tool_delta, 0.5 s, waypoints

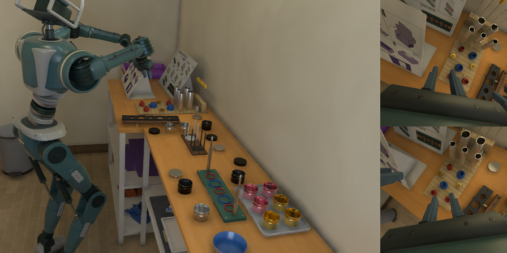R -196 598 1974, 25 86 44, 88 -1 -48, 27. L -256 599 2113, 42 87 26, 51 1 -86, 28. Base. Camera 830, 4 41 91, 100 -9 0

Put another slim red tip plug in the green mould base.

R401499661499499499500 L500500500 B500500500
